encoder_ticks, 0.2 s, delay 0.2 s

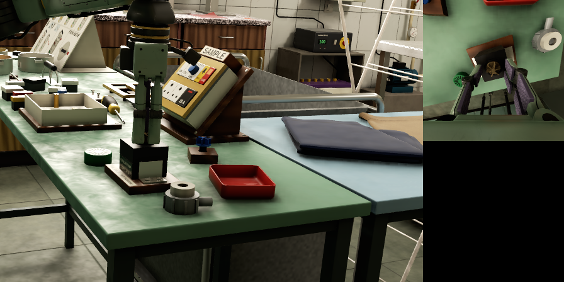R joints -30 106 77 91 74 102 -48, 723 -159 893, 0 0 -100, -28 -96 0, 46. Torso joints 532. Base. Camera 317 -1175 1167, 45 86 -25, 89 -45 8
1708,3250,2927,3080,2886,3209,1498,46,532,0,0,2048

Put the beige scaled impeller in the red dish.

1707,3249,2928,3082,2887,3208,1498,21,532,0,0,2048
